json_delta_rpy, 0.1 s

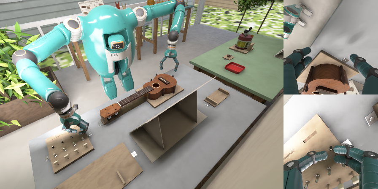R 488 -432 25, 0 0 -100, 50 86 0, 12, tips 0 -15 129, 12 14 131, -12 14 131. L 332 306 59, 18 -21 -96, 76 64 0, 89, tips 0 54 145, 12 -53 147, -12 -53 147. Base. Camera 1004 -347 646, -63 37 -68, 54 84 -3

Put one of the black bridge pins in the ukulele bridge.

{"right": {"position": {"x": 0.2, "y": -0.3, "z": -3.3}}}
